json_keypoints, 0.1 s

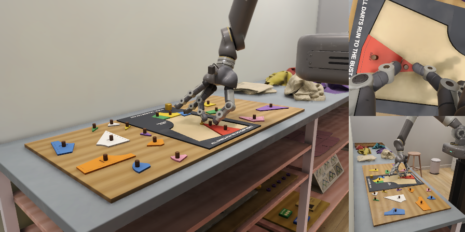R 546 -4 46, -5 42 -91, 96 27 7, 21, tips 0 -23 175, 30 120 161, 0 21 178, -30 115 165. Base. Camera -153 670 315, 77 -58 -26, -60 -80 -3
{"arm": {"points": [552.2, -54.5, 154.3, 526.0, -9.6, 44.2, 565.2, 1.6, 47.1], "thumb": [0.0, -23.2, 175.5], "index": [30.3, 119.8, 161.1], "middle": [0.0, 21.0, 177.8], "ring": [-30.3, 115.4, 165.0]}, "base": [0.0, 0.0, 0.000]}

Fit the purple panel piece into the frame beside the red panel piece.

{"arm": {"points": [552.3, -54.5, 162.2, 525.8, -9.7, 52.1, 565.5, 1.7, 55.0], "thumb": [0.0, -22.6, 175.4], "index": [30.3, 124.2, 157.2], "middle": [0.0, 20.6, 177.8], "ring": [-30.3, 125.1, 157.1]}}
